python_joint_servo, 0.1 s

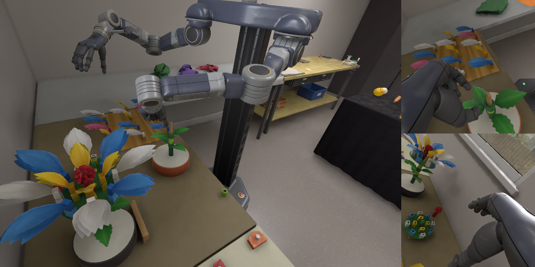R joints 84 72 -65 93 94 -62 -25, 520 -384 364, 31 15 -94, 85 40 34, 96, tips 15 -12 123, 21 106 124, 4 106 125, -13 107 122, -28 104 102. L joints -3 80 -86 38 124 -90 -64, 466 -77 230, -36 11 -92, 34 94 -2, 20, tips 15 -23 124, 15 -71 126, 6 -44 74, -10 -41 65, -21 -39 59. Torso joints 679. Base. Camera 925 376 625, -70 -43 -57, -57 82 9
right.servo_j([1.463, 1.253, -1.134, 1.619, 1.647, -1.085, -0.440])
right.gripper.move(0.096)
right.move_thumb(0.015, -0.012, 0.123)
right.move_index(0.021, 0.106, 0.124)
right.move_middle(0.004, 0.106, 0.125)
right.move_ring(-0.013, 0.107, 0.122)
right.move_little(-0.028, 0.104, 0.102)
left.servo_j([-0.049, 1.397, -1.501, 0.664, 2.161, -1.562, -1.114])
left.gripper.move(0.020)
left.move_thumb(0.015, -0.023, 0.124)
left.move_index(0.015, -0.071, 0.126)
left.move_middle(0.006, -0.044, 0.074)
left.move_ring(-0.010, -0.041, 0.065)
left.move_little(-0.021, -0.039, 0.059)
torso.move(0.679)
base.move(0.000, 0.000, 0.000)

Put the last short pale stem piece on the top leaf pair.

right.servo_j([1.463, 1.254, -1.133, 1.621, 1.647, -1.086, -0.438])
left.servo_j([0.105, 1.414, -1.497, 0.869, 2.159, -1.480, -0.951])
left.move_ring(-0.010, -0.040, 0.065)
left.move_little(-0.021, -0.040, 0.059)
